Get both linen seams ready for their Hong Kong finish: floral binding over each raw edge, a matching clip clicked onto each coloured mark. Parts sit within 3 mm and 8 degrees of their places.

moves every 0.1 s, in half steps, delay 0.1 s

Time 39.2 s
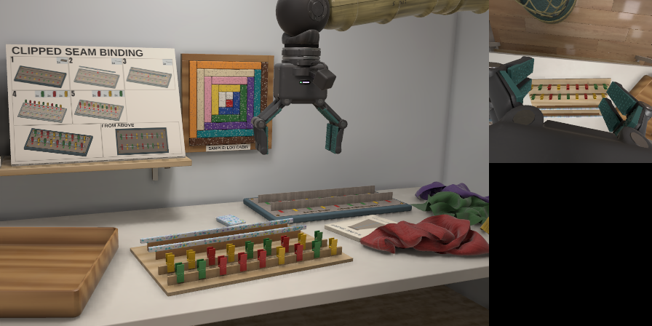C511 R521533471500600500401500483112e629459520

hold
B502500505
B506500519
B511500536
R496502501 B516501551
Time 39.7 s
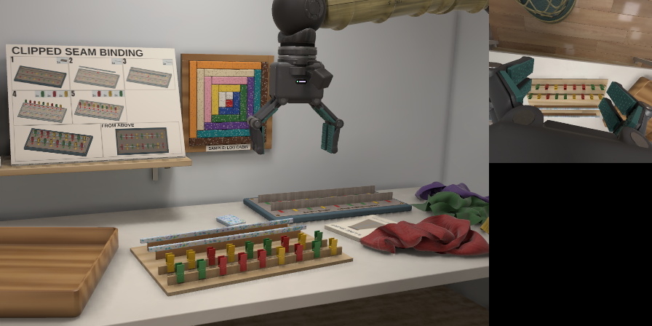C511 R517533469499600500402499480112e626459521

R496502499 B520501560
B521501563
B520501562
R501498498 B518501554
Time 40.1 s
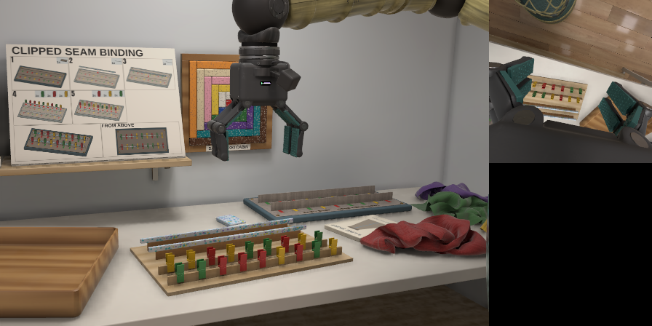C511 R501534457499600500407500463112e600459527

B514501540
B508500523
R504498501
R504498501
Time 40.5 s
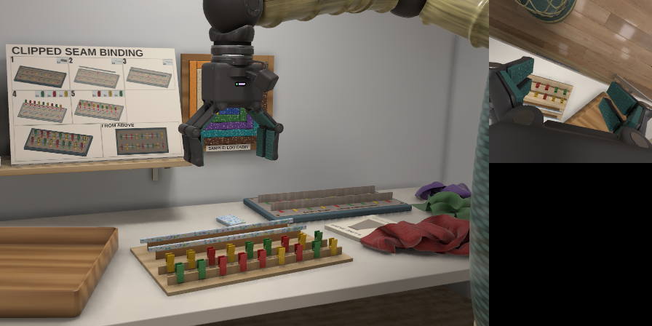C511 R493534449500600500411500454112e581459529

hold
hold
hold
hold
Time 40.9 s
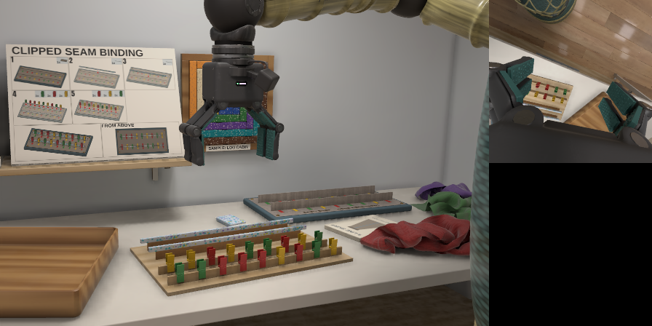C511 R493534449499600500411500454112e581459529

R500502513500504500493
R498508531500508500486
R495512558500516500500
R495516578500524500493
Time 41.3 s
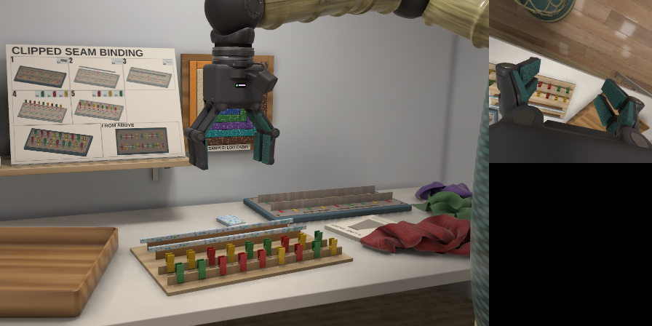C511 R493535453500600500409500457098e583459531

R495518591500532500500
R497520592500534500493
R495518589500536500500
R495518585502536501493
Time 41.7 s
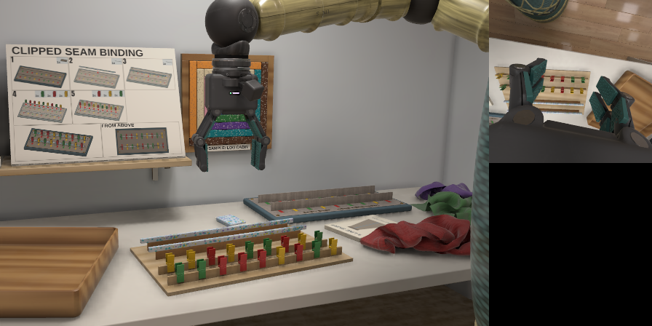C511 R492539473500600500402500480084e590461538

R495518578502536501500
R495516577500536500494
R493516576500536500500
R494516574502536501493
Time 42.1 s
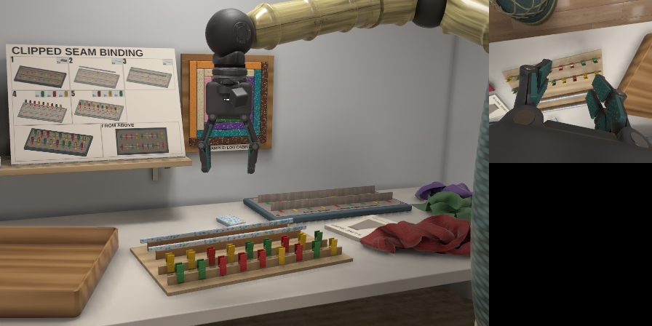C511 R491542490500600500400500507070e596463542

R495516572502534501500
R497516571500534500494
R497518573500536500500
R495520572500536500493
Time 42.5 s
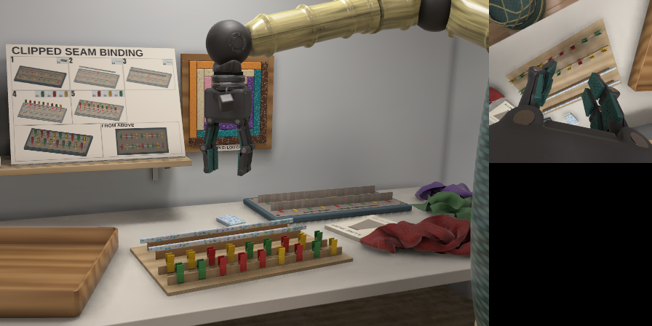C511 R490546506500600500406500533056e600465545

R493522570502536501500
R495524570503536499494
R497528571500536500500
R497534573500536500493
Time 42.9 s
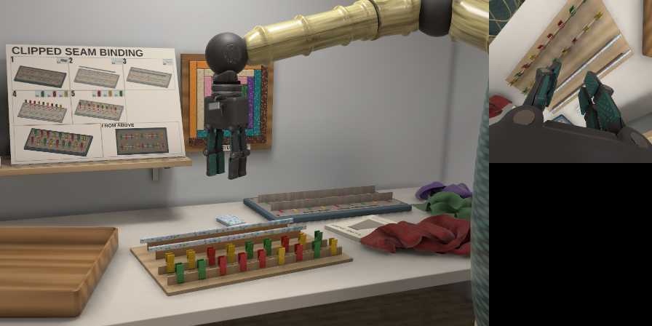C511 R488551522500600500418500558043e603467547

R495540572502534501500
R495546570502534501493
R494558568502536501500
R495570566502536501500
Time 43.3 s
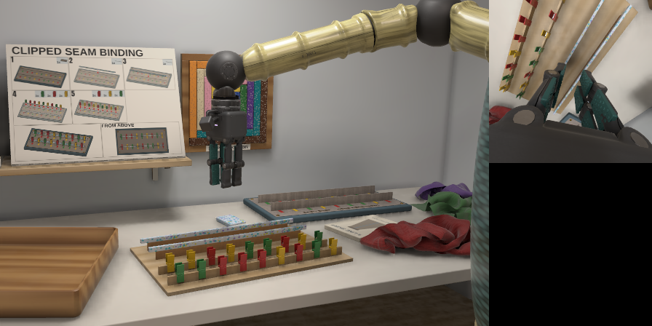C511 R488560537500600500436500577028e603472550

R495578551500530500500
R499580534500524500500
R499564516502514501500
R500542506
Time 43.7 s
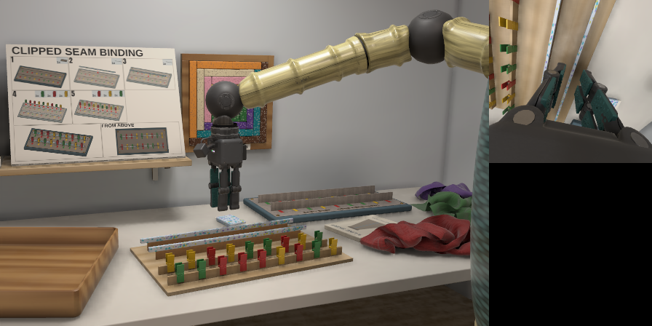C511 R487577547500600499454501589028e601482551

R500518500
hold
hold
hold
hold
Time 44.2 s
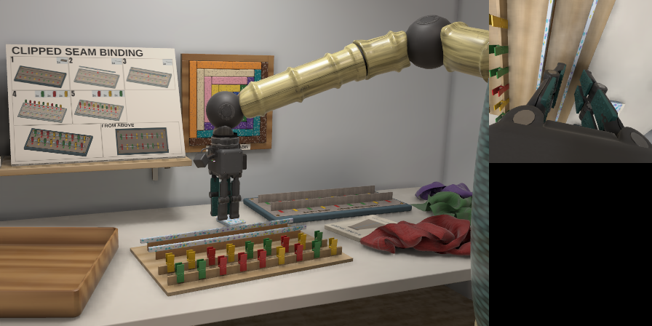C511 R487581548500600500455500589028e601485552

hold
R499498497
hold
hold
R500500500
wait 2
R498504499
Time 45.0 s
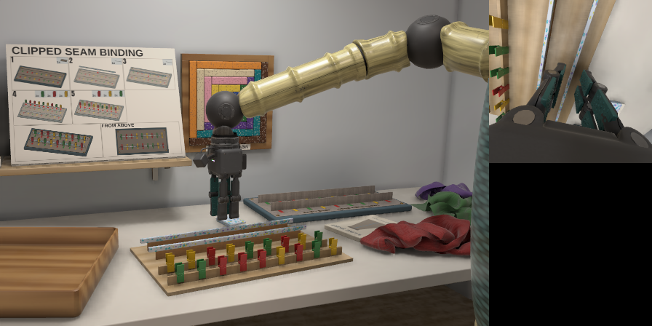C511 R487581548500600500454500589028e600485552

R498510499
R496520501
R494528500502502501500
R496532501
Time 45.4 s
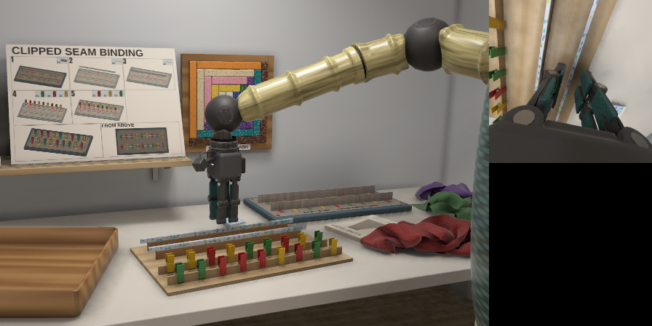C511 R486584548500600500455500589028e600486552

R498530499
R500522500
R500514500500500500472
hold
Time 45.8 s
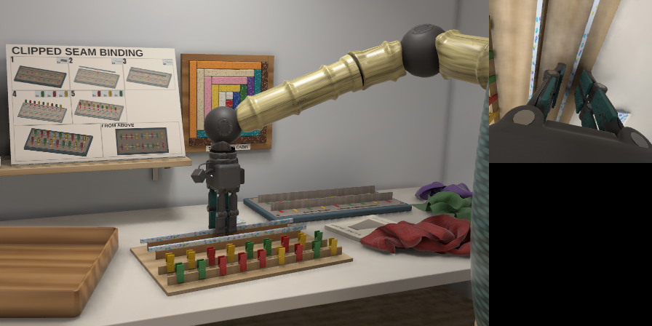C511 R486589548500600501455499589028e598489551

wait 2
R500500500
hold
R500498500
R500492500
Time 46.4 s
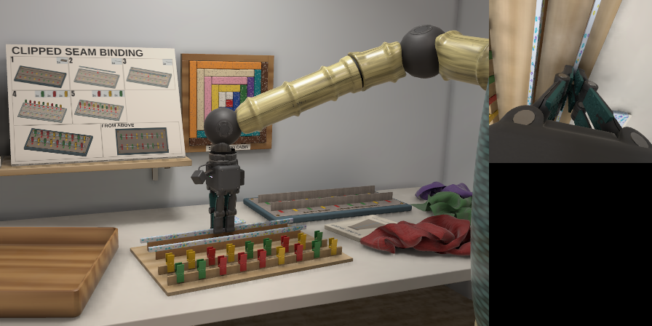C511 R486590548500600501455499589005e598490551

R500482500
R500470500
R501460503
R513454517
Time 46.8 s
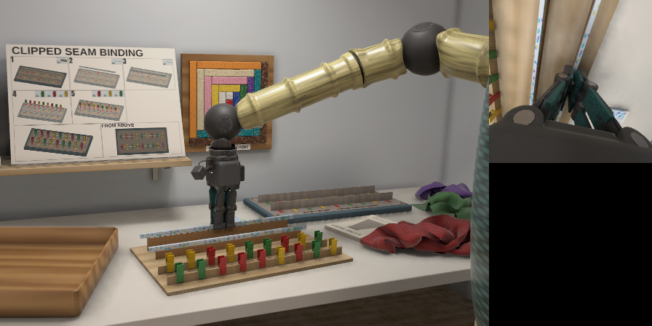C511 R486586548500600501455499589005e599488551

R529452539
R553464568
R569480589500502500500
R578492600
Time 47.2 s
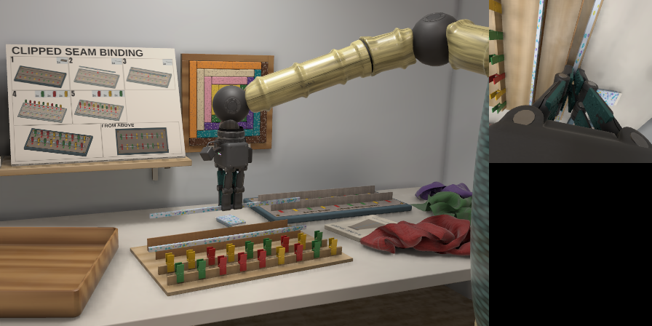C511 R492577556500600501455499589005e606483554

R578498602500502500500
R578500602500504500500
R578500602
R579500603501504498500
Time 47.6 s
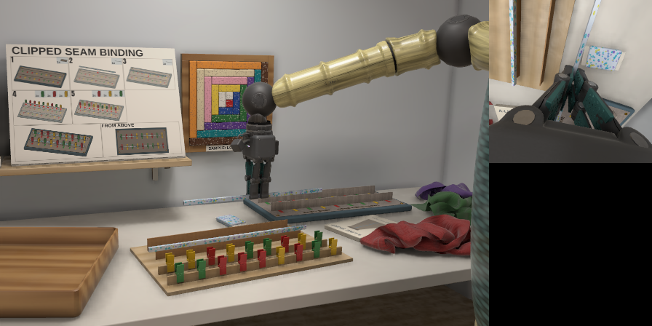C511 R509576578499600501457499590005e623484560

R578500602499504497500
R578500602500504500500
R578502602500504500500
R578502602500504500500
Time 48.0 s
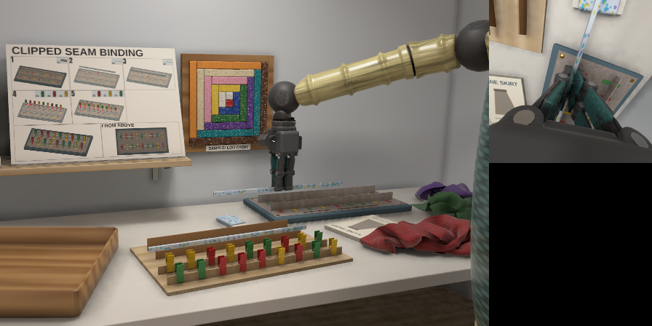C511 R526576600499600500460500592005e636486564

R578502602501504498500
R578500602
R576502600503502499500
R567512588502502501500
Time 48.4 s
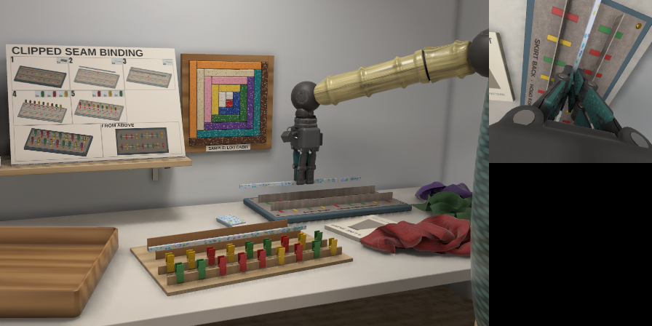C511 R542577623500600499462501592005e644490566

R553524568
R532530542
R513528519
R503518503
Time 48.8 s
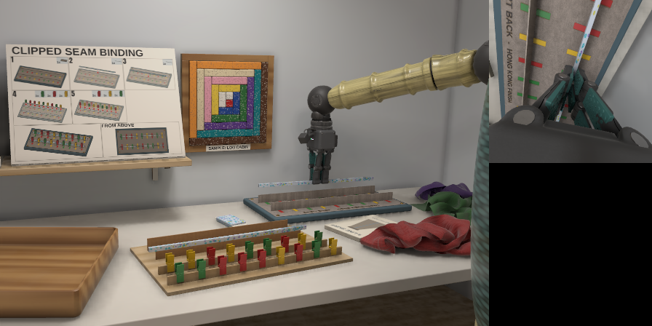C511 R554581638499600499463500593005e647495567

hold
hold
hold
hold
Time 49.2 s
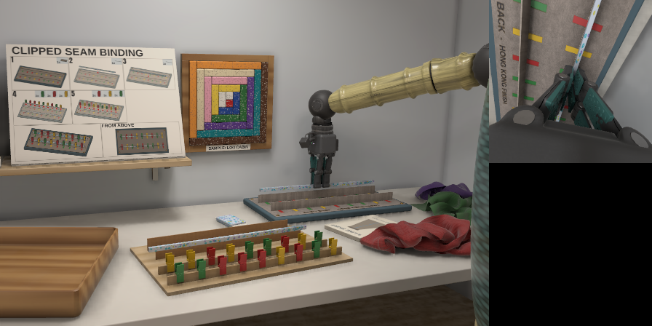C511 R555583639500600500463500593005e647497567

hold
R498498499
R496498499
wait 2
R500500500
hold
R500502500500502500500
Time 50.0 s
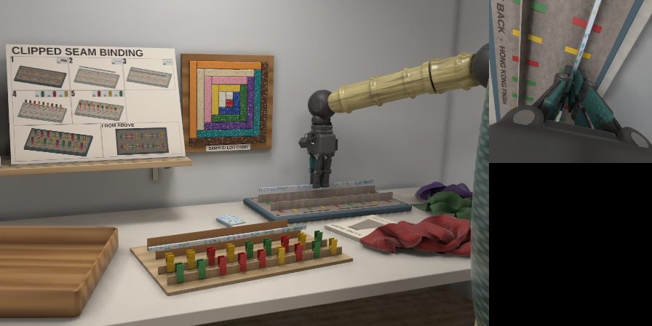C511 R555583639500600500463500593005e647497567

R501504503
R503506503502500501500
R502508501
R503508499
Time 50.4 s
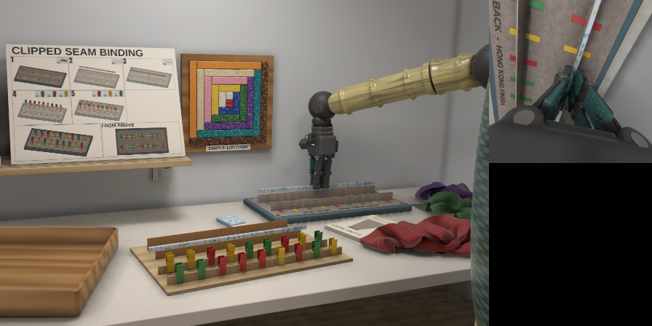C511 R555584639499600501463499593005e647497567

R501508498
R500508500
R498508499
R498508499
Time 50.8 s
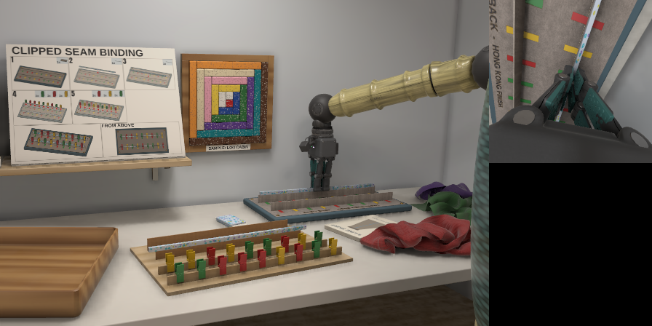C511 R555586639499600501463499593005e647498567

R500508500
hold
R500502500500502500500
hold
hold
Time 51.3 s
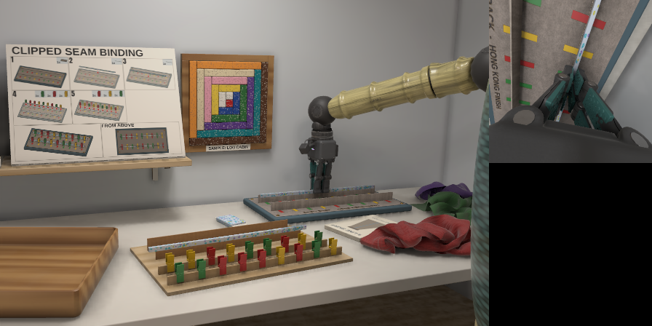C511 R555588639500600501463499593005e646499567

R498500499500502500522
hold
hold
hold
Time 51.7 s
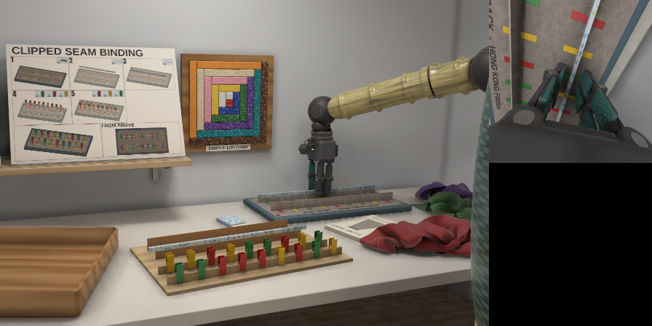C511 R555588639500600501464499593028e646499567

R501492498
R501482498
R496466492
R487452481
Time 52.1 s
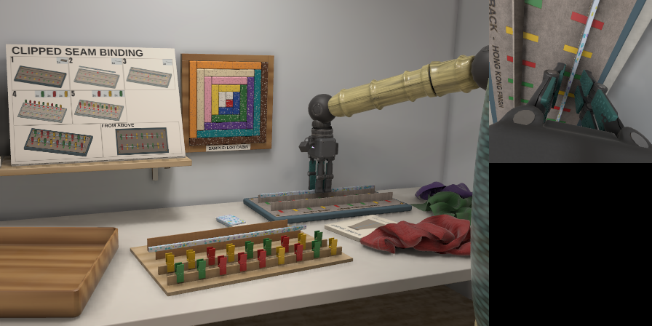C511 R555585639500600501464499593028e647498567

R472450457500498500500
R455460426
R443476405500498500500
R436488394
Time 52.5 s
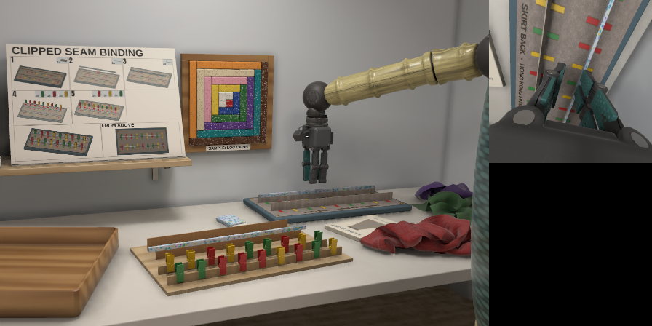C511 R546576625500600502463498593028e648489566

R435498392498498499500
R433502391498496499500
R433502391
R433502391499496502500e459478490
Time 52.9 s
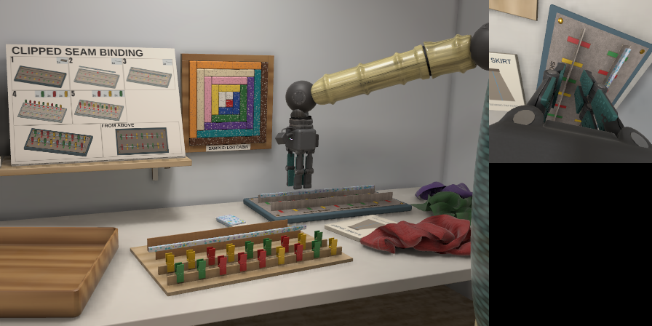C511 R532576601500600501461499592028e642485565

R435502392499496502500
R435502392498496499500
R433502391498496499500
R433500391500496500500
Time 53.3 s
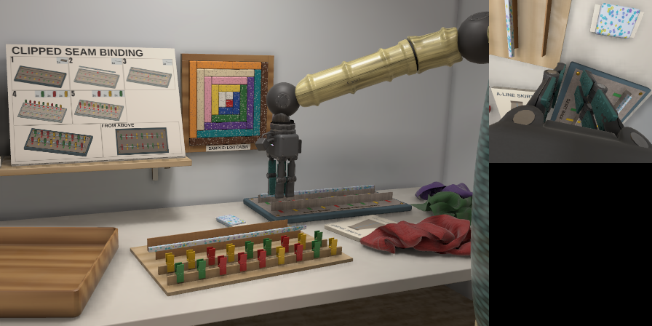C511 R520576581500600501459499591028e634481563

R435500392500496500500
R435500392
R435504392497496501500
R435504392
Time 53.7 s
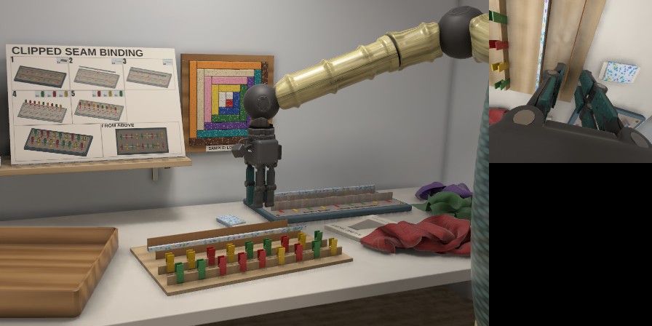C511 R506577557500600502457499590028e621479559

R441508400500498500500
R448514415
R463522439
R480526466
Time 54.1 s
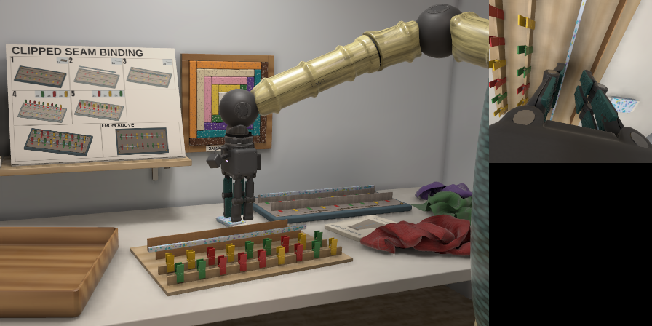C511 R494579537500600502455499589028e606479553

R492522487
R497510495
R499502497499498502500
hold
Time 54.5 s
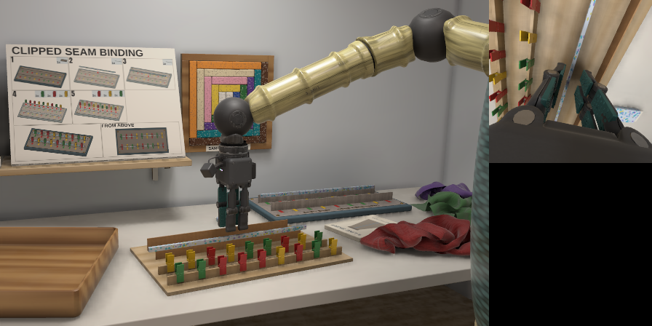C511 R492583534500600501455499589028e602481552

R502500501500500500500
hold
hold
R502500501
R504500501
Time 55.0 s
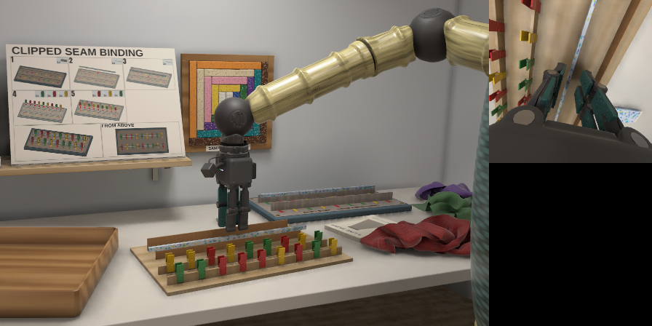C511 R492583534499600501455499589028e602481552

hold
hold
hold
R499506497
R501514498
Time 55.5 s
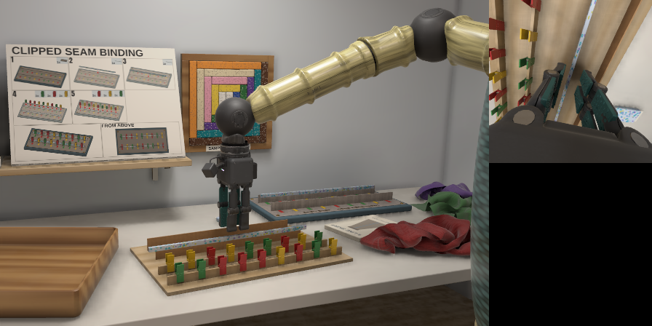C511 R492583535499600501455499589028e603481552

R500524500
R500528500
R500524500
R500516500
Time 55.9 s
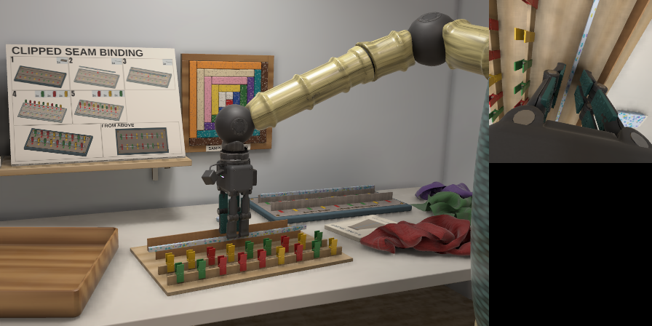C511 R492588534500600501455499589028e602484552

R500508500
hold
hold
R500500500498500499472
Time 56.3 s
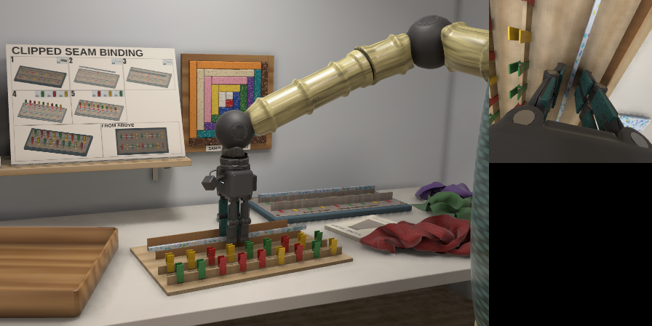C511 R492590534500600501455499589028e601485552

hold
hold
hold
hold
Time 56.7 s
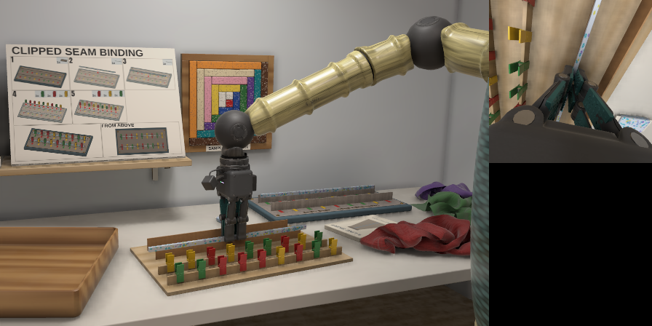C511 R492590534500600500455500589005e601485552

hold
R500496500
R500488500
R500476500
R500464500
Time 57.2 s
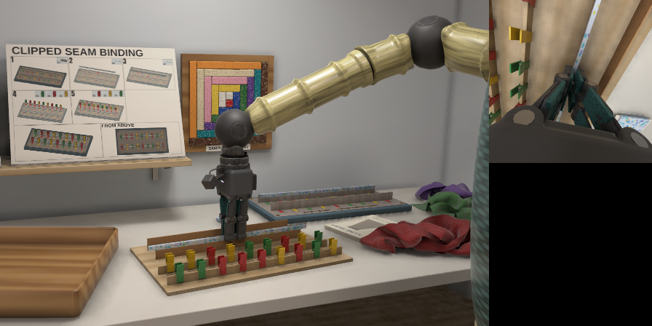C511 R492589534500600500455499589005e602485552

R508456509
R521450524
R542458546500502500500
R557472568
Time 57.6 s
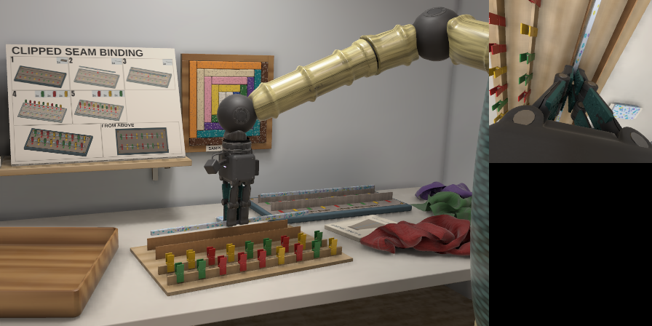C511 R494580537500600501455499589005e606480553

R568486580500502500500
R569496582
R569500582500502500500
R569500582501504498500
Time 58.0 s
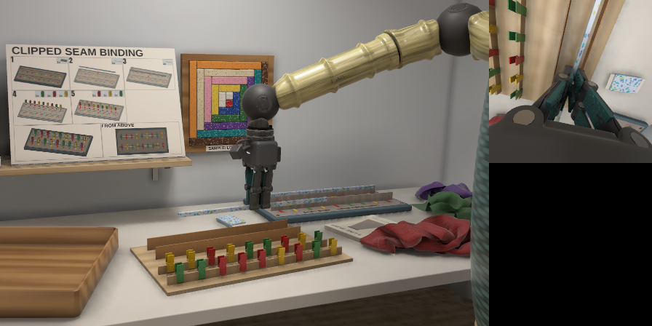C511 R508576553499600501456499590005e621477558

R569500582501504498500
R570500581
R570500581500504500500
R569500582
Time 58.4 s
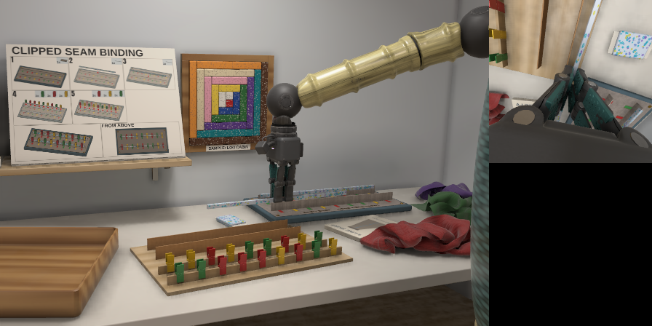C511 R525576573499600501458499591005e640479563

R569500582500504500500
R569500582
R569500582501504498500
R570500581
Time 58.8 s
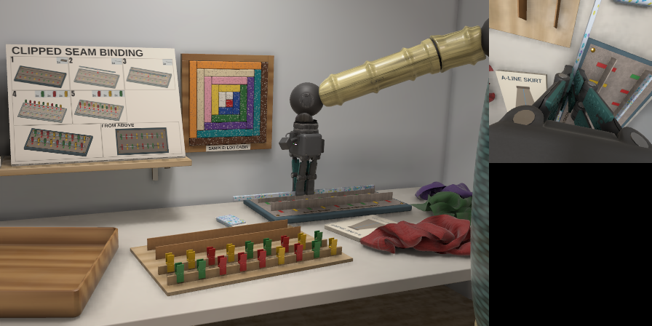C511 R538576589499600500460499592005e650480564

R567502582
R567502582502502501500
R565508577
R559518568
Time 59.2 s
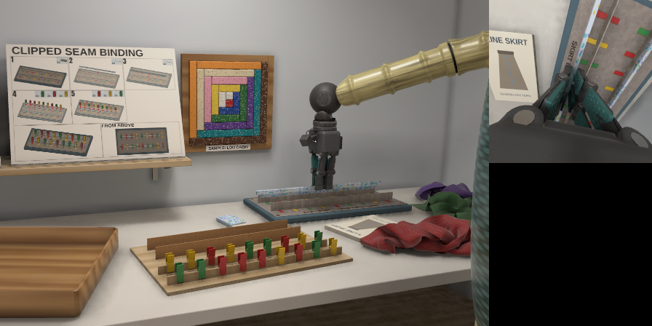C511 R553577607500600501462499593005e660483565

R543528553501502498500
R524530529
R509524510
R502510501
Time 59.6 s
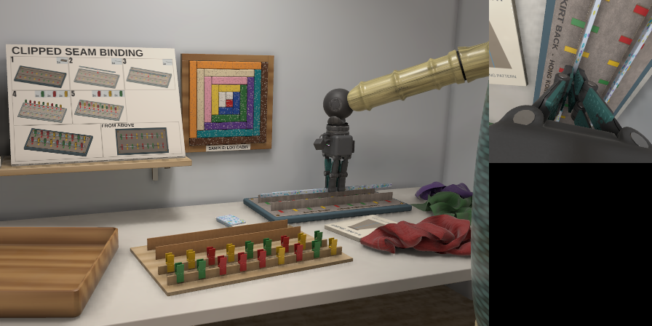C511 R563583619500600500463500593005e665487566

hold
hold
hold
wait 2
R496498499
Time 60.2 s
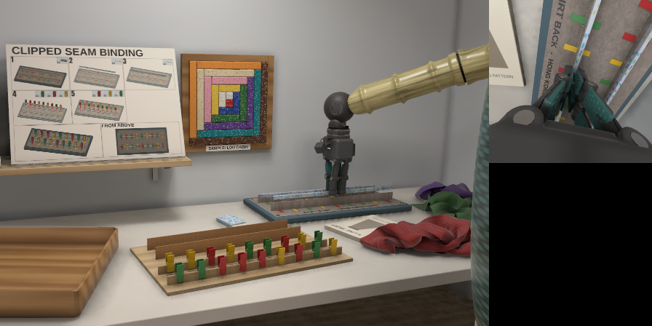C511 R563583619500600501463499593005e665488566

hold
hold
R501500498
hold
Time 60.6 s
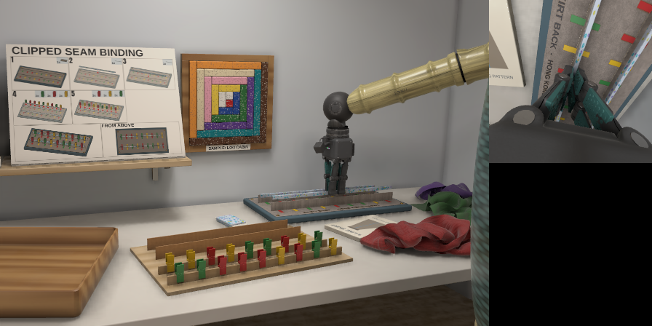C511 R563583619500600501463499593005e664487566

hold
R501502498
R503506499
R503508499
R501506498
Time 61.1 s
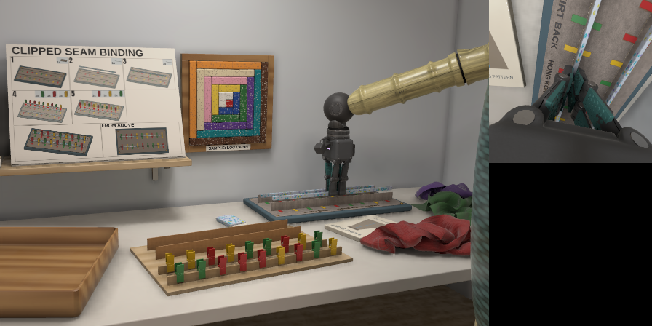C511 R564584618500600501463499593005e665488566

R499506497
R498508499
R500510500
R500510500
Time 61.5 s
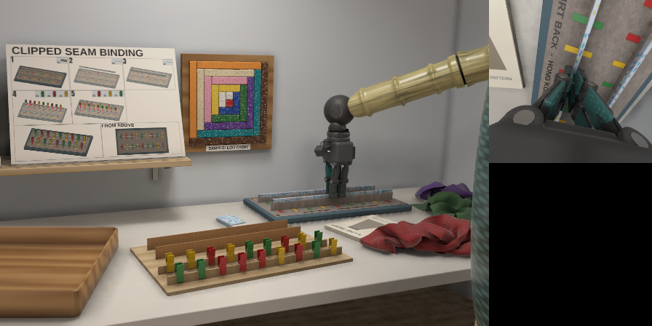C511 R563586618500600501463499593005e664489566

R499508497499500502500
R499506497
hold
hold
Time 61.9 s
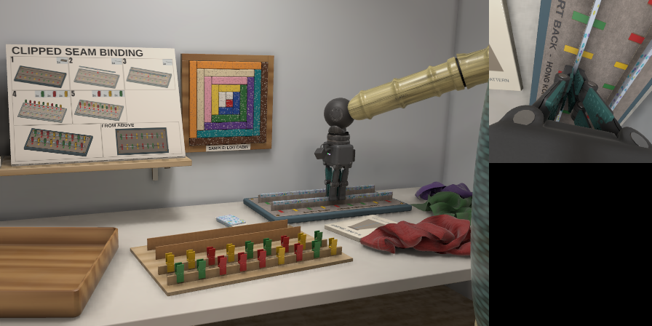C511 R563588618500600501463499593005e664489566

R500500500500500500522
hold
hold
hold
